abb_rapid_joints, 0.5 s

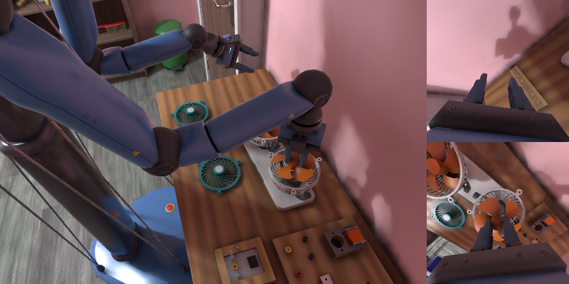R joints -9 19 89 0 -109 128, 540 -142 168, -1 0 -100, 87 -49 0, 26. L joints 6 -17 116 0 -46 128, 507 264 183, 80 9 -59, -39 -66 -64, 47. Torso joints 794. Base. Camera 335 -557 768, 1 64 -76, 99 -11 -8
T_ROB_R: MoveAbsJ [-9.2,19.1,89.1,-0.2,-108.6,128.4], vmax, fine, tool0;
T_ROB_R: g_MoveTo 25.6;
T_ROB_L: MoveAbsJ [6.2,-16.9,116.3,-0.5,-45.6,128.3], vmax, fine, tool0;
T_ROB_L: g_MoveTo 47.3;
Set_torso [794.3];
Set_base [0.0,0.0,0.0];

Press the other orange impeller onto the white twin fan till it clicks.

T_ROB_R: MoveAbsJ [-9.3,19.5,88.1,-0.1,-107.7,128.5], vmax, fine, tool0;
T_ROB_R: g_MoveTo 0.0;
T_ROB_L: MoveAbsJ [6.3,-16.9,116.3,-0.4,-45.6,128.3], vmax, fine, tool0;
Set_base [-0.1,-0.1,0.0];
